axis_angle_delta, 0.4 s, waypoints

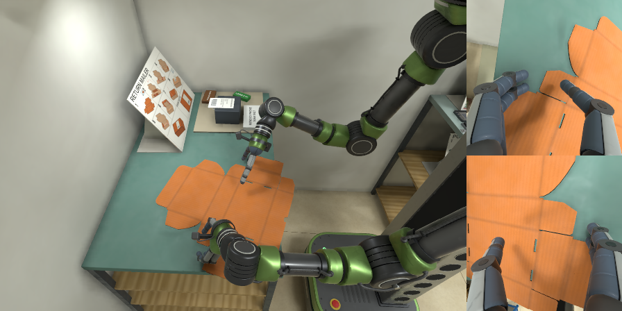R 590 -144 900, 36 23 -90, -8 -96 -28, 126, tips 0 -75 146, 12 74 147, -12 75 146. L 708 147 890, 51 -22 -83, 1 -96 27, 49, tips 0 34 145, 12 -33 147, -12 -32 146. Base. Camera 590 497 1646, 5 -69 -73, -100 -5 -2

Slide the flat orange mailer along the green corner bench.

right position: 0.0 0.0 -0.1; rotation: 0.93 0.20 -0.30 0.4; thumb: 0.0 0.0 0.0; index: 0.0 -0.1 0.0; middle: 0.0 -0.3 0.1
left position: -7.6 2.2 -0.2; rotation: -0.13 0.99 0.00 7.3; gripper: 5.2; thumb: 0.0 0.0 0.0; index: 0.0 0.0 0.0; middle: 0.0 -0.5 0.1
base: 0.0 0.0 0.0
